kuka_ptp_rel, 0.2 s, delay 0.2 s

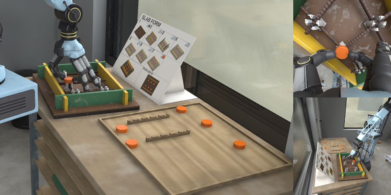R joints -56 54 -35 102 49 39 62, 647 341 861, 2 2 -100, 35 -94 -1, 32, tips 0 -29 157, 30 108 170, 0 26 159, -30 94 176. Torso joints 570. Camera -492 -1058 1556, 70 60 -39, 67 -74 6

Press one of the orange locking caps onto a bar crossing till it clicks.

PTP_REL {A1 0.17, A2 0.25, A3 0.34, A4 -0.10, A5 0.02, A6 -0.29, A7 0.04}
GRIP(17.0)
SET_thumb({thumb_x 0.0, thumb_y 0.2, thumb_z 1.2})
SET_torso({t1 -1.5})
